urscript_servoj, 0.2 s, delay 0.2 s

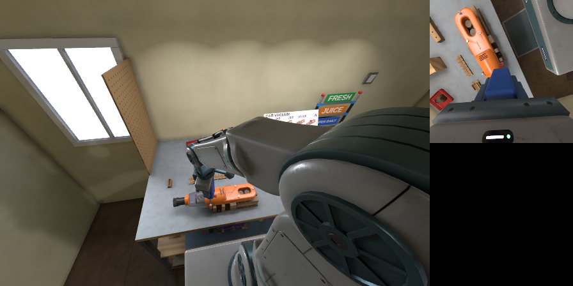R joints 3 -8 27 138 -3 47 -42, 327 105 1016, 7 -8 -99, -92 38 -9, 42. Torso joints 507. Base. Head -10 40. Camera 7 136 1528, 75 -13 -64, -17 -99 0
servoj([0.0485, -0.1394, 0.4645, 2.4079, -0.0510, 0.8281, -0.7334])
rq_move(158)
set_torso([0.507])
set_base([0.000, 0.000, 0.0000])
set_head([-0.1709, 0.7009])

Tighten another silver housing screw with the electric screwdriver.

servoj([0.0444, -0.1603, 0.4671, 2.3991, -0.0524, 0.8572, -0.7274])
rq_move(181)
set_base([0.000, 0.000, 0.0006])
set_head([-0.1723, 0.7006])
